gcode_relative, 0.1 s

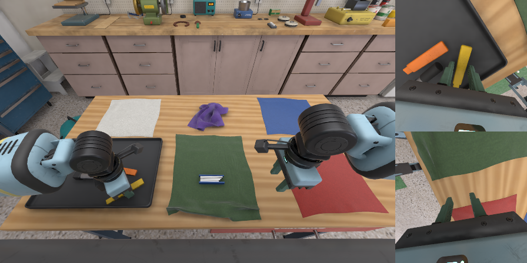R 349 -226 950, 0 -1 -100, 100 -1 0, 40. L 351 222 876, 0 -1 -100, -82 -58 0, 33. Base. Head 0 49. Camera 168 0 1358, 66 0 -75, 0 -100 0

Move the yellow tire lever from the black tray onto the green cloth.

T2 G91 G1 X0.0 Y0.0 Z0.0 A0.0 B0.0 C0.0 S0.0
